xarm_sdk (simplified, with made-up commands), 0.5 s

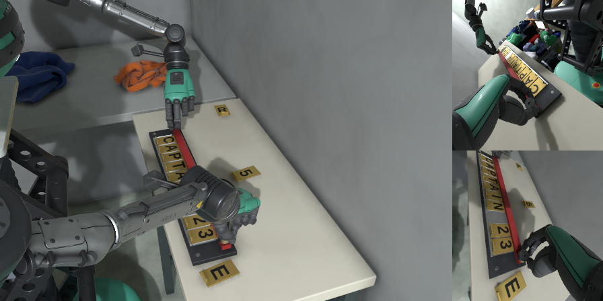R 400 -223 40, 1 2 -100, 65 76 2, 4, tips 1 39 120, 24 60 125, 5 56 122, -10 43 56, -22 42 51. L 397 203 40, -1 -2 -100, 23 97 -2, 15, tips 24 -32 124, 24 -64 125, 6 -61 124, -10 -43 56, -22 -42 51. Camera 228 -741 608, 26 78 -57, 95 -32 0
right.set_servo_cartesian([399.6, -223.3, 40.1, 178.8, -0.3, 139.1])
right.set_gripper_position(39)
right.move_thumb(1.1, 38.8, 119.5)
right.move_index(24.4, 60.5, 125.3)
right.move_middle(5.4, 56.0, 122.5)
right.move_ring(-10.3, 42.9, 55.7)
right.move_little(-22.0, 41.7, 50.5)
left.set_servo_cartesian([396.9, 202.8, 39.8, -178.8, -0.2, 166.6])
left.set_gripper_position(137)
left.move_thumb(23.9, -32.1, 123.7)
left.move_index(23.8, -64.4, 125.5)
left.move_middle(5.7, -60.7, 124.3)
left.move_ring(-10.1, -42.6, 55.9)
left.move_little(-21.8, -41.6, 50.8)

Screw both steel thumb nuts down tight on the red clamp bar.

right.set_servo_cartesian([391.7, -220.0, 42.1, 179.0, -0.7, 105.3])
right.set_gripper_position(4)
right.move_thumb(15.8, 53.6, 115.4)
right.move_index(21.8, 44.3, 120.3)
right.move_middle(5.5, 47.8, 119.8)
right.move_ring(-10.5, 43.2, 55.6)
right.move_little(-21.6, 41.7, 50.4)
left.set_servo_cartesian([394.7, 203.1, 41.6, -178.6, 0.0, 133.7])
left.set_gripper_position(0)
left.move_thumb(7.9, -54.0, 114.6)
left.move_index(22.3, -51.4, 120.6)
left.move_middle(6.0, -51.4, 120.0)
left.move_ring(-10.2, -42.8, 55.6)
left.move_little(-21.4, -41.6, 50.7)
